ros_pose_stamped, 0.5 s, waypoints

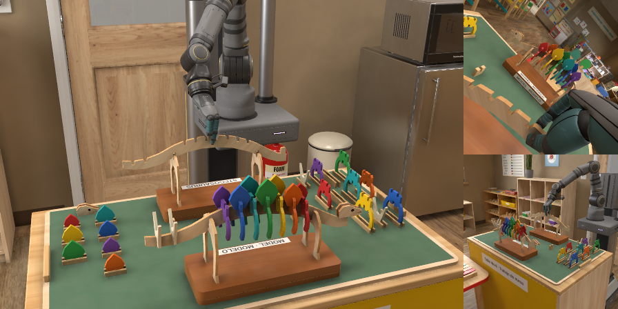R 445 -198 194, 4 -1 -100, 100 -4 4, 0, tips 13 31 104, 14 46 105, 5 38 53. Base. Camera 1583 -530 653, -87 30 -39, 32 95 0
pose: {position: {x: 0.4446, y: -0.1981, z: 0.1943}, orientation: {x: 0.720, y: 0.693, z: 0.011, w: 0.014}}
gripper: {position: 0.0000}
thumb: {thumb_x: 0.0131, thumb_y: 0.0314, thumb_z: 0.1037}
index: {index_x: 0.0139, index_y: 0.0458, index_z: 0.1050}
middle: {middle_x: 0.0052, middle_y: 0.0380, middle_z: 0.0529}
base: {forward: 0.0000, left: 0.0000, turn_left: 0.000}

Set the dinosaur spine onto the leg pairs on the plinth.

pose: {position: {x: 0.4454, y: -0.1979, z: 0.1905}, orientation: {x: 0.721, y: 0.693, z: 0.013, w: 0.017}}
thumb: {thumb_x: 0.0139, thumb_y: 0.0382, thumb_z: 0.1015}
index: {index_x: 0.0148, index_y: 0.0397, index_z: 0.1028}
middle: {middle_x: 0.0052, middle_y: 0.0374, middle_z: 0.0535}
base: {forward: 0.0000, left: 0.0001, turn_left: 0.000}
